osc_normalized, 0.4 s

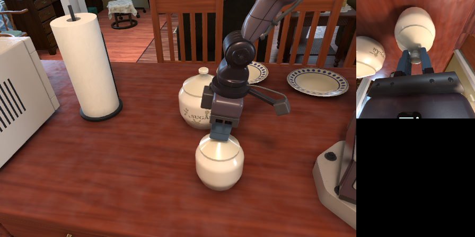R 318 117 154, 14 5 -99, -35 94 0, 24. Camera 156 507 514, 45 -65 -61, -85 -52 -7

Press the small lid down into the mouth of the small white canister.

[0.010, 0.005, 0.034, 0.002, 0.006, 0.001, -0.27]
